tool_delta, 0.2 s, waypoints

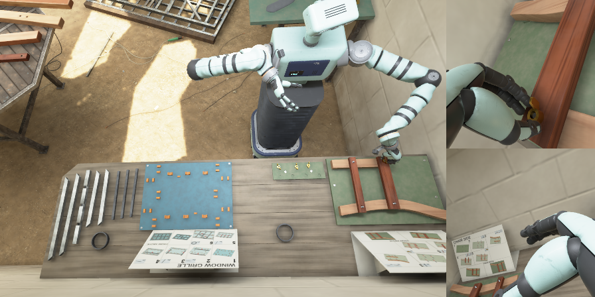R 238 800 505, 91 34 -22, -24 1 -97, 81, tips 13 -10 103, 18 89 104, 3 90 105. L 748 1200 383, 0 100 0, -85 0 52, 17, tips 13 -25 105, 20 -54 105, 5 -54 105. Base. Camera 2136, -5 93 36, 100 5 0

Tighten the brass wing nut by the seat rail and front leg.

R501498500500500500500 L499498500500500552499t500500500i500501501m500500500 B500500500
